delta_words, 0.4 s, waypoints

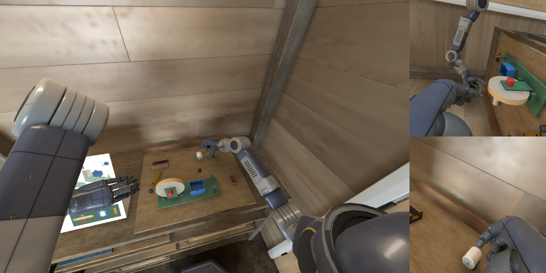R -2 563 495, -39 92 1, -47 -21 85, 32, tips 15 14 124, 15 79 125, 7 43 74, -10 40 66, -21 39 59. L -295 458 231, 9 71 70, -98 19 -6, 96, tips 15 12 123, 21 -106 124, 4 -106 125, -13 -107 122, -28 -104 102. Base. Camera 1513, 0 66 75, 100 0 0

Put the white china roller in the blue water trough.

R left 25 down 30 away 53 tipnear 16 cw 13 tipleft 9 close 1t500500500i500500500m500500500r500500500l500500500 L right 0 B500500500
